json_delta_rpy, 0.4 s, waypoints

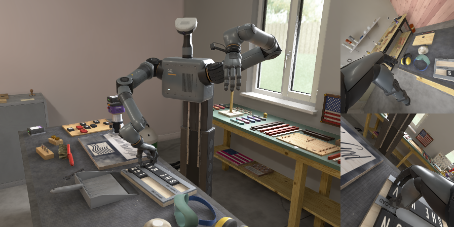R 489 27 39, -2 1 -100, -94 35 2, 45, tips 17 15 123, 26 76 125, 6 77 125, -13 42 57. L 427 413 468, 0 0 -100, -90 -43 -1, 96, tips 17 13 122, 29 -106 123, 6 -107 125, -18 -107 121. Base. Camera 1567 860 674, -81 -52 -27, -54 84 1

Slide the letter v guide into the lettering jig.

{"right": {"position": {"x": 0.2, "y": 0.0, "z": -0.2}, "grip": 0.57, "thumb": {"thumb_x": 0.0, "thumb_y": -5.2, "thumb_z": 0.0}, "index": {"index_x": 0.1, "index_y": 4.7, "index_z": 0.0}, "middle": {"middle_x": 0.0, "middle_y": 4.0, "middle_z": 0.0}, "ring": {"ring_x": -0.1, "ring_y": -0.5, "ring_z": 0.3}}, "left": {"position": {"x": 0.2, "y": 0.1, "z": -0.1}}}
